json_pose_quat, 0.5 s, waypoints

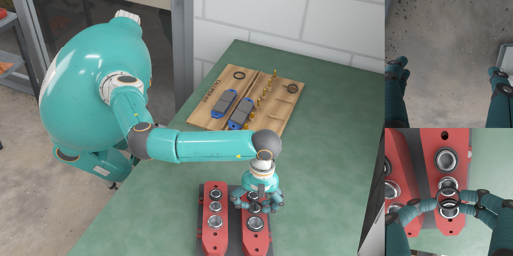R 450 -639 925, 0 -1 -100, 99 -13 0, 32, tips 0 -27 130, 12 23 131, -12 22 131. L 85 354 217, 0 0 -100, 0 -100 0, 126, tips 0 75 145, 12 -74 147, -12 -74 147. Base. Camera 242 -1273 1812, 5 73 -68, 100 -7 0
{"right": {"position": [0.450, -0.639, 0.925], "rotation": [0.006, 0.751, 0.661, -0.003], "gripper": 0.032, "thumb": [0.000, -0.027, 0.130], "index": [0.012, 0.023, 0.131], "middle": [-0.012, 0.022, 0.131]}, "left": {"position": [0.085, 0.354, 0.217], "rotation": [0.002, -1.000, 0.000, 0.001], "gripper": 0.126, "thumb": [0.000, 0.075, 0.145], "index": [0.012, -0.074, 0.147], "middle": [-0.012, -0.074, 0.147]}, "base": [0.000, 0.000, 0.000]}

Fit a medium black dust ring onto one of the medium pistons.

{"right": {"position": [0.452, -0.627, 0.918], "rotation": [0.003, 0.750, 0.661, 0.000], "gripper": 0.018, "thumb": [0.000, -0.023, 0.129], "index": [0.012, 0.020, 0.130], "middle": [-0.012, 0.020, 0.130]}}
